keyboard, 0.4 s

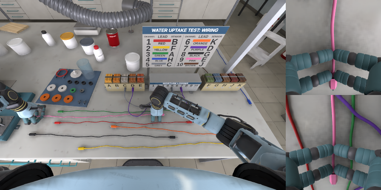R 75 642 278, 0 100 0, -1 0 100, 0, tips 19 -6 108, 19 7 108, -19 8 109, -19 -8 109. L -612 645 267, 0 100 0, 2 0 -100, 0, tips 19 6 108, 19 -7 108, -19 -10 106, -19 9 106. Base. Head 0 56. Camera 643, 0 83 55, 100 0 0

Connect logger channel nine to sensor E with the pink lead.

R> a11 r36 s1 thumb 0 -2 2 index 0 3 2 middle 0 2 2 ring 0 -3 3 L> d11 r36 thumb 0 1 2 index 0 -3 2 middle 0 -2 2 ring 0 3 3
